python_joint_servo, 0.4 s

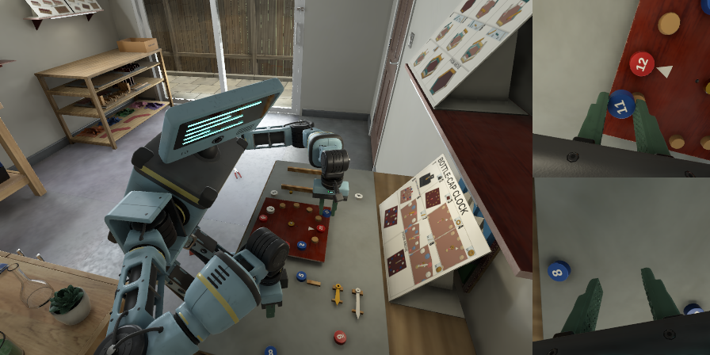R joints 127 69 -80 126 -79 101 36, 407 -313 933, -1 0 -100, -38 93 0, 46. L joints 127 18 -81 88 94 -101 -16, 530 54 940, -1 0 -100, -100 -6 1, 29. Torso joints 328. Base. Camera 508 -685 1606, -21 78 -59, 97 24 -3
right.servo_j([2.222, 1.200, -1.393, 2.194, -1.387, 1.768, 0.626])
right.gripper.move(0.046)
left.servo_j([2.214, 0.318, -1.414, 1.532, 1.644, -1.756, -0.287])
left.gripper.move(0.029)
torso.move(0.328)
base.move(0.000, 0.000, 0.000)

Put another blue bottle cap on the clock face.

right.servo_j([2.169, 1.332, -1.384, 2.034, -1.468, 1.771, 0.323])
left.servo_j([2.194, 0.374, -1.412, 1.661, 1.648, -1.751, -0.792])
left.gripper.move(0.025)
torso.move(0.326)
